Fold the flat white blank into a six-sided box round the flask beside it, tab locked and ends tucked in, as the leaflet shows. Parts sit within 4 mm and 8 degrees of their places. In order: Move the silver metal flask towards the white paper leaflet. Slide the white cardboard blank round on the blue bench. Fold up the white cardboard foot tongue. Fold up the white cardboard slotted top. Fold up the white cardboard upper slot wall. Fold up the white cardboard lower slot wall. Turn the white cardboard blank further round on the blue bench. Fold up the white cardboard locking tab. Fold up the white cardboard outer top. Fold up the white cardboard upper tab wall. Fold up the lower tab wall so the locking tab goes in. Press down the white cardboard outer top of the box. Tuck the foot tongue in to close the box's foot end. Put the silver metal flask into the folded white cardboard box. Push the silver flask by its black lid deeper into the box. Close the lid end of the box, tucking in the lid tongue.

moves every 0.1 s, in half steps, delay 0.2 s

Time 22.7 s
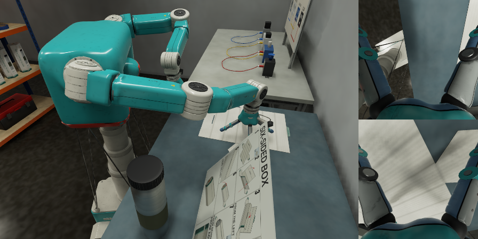C538 R569655420500600500400500509126t500395599i604500600m500604601r396500600e509585382 L497638468510599512591486538126t500605599i604500600m500397602r396500600e502563529

R498522500
R498512500
R498504500r499500498
Rm500501498
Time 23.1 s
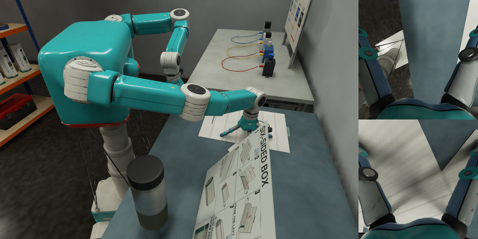C538 R570660420500600501400500509126t500395599i604500600m500604600r396500600e508589386 L497638468510599512591486538126t500605599i604500600m500397602r396500600e502563529

Ri501500498
Ri502500498r498500498 B499500500
Rm500502498 B492500499
B478500498
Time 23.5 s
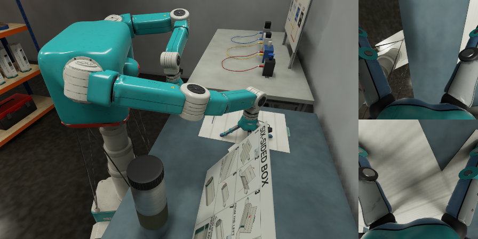C538 R570661420500600501400500509126t500395599i604500600m500604600r396500600e508589387 L497638468510599512591486538126t500605599i604500600m500397602r396500600e502563529

Ri502500497r498500497 L494496498 B464500497
Ri502500497m500502497r498500497 B453500498
Ri502500497 B447500497
Ri502500497m500502497r498500497 B444499496
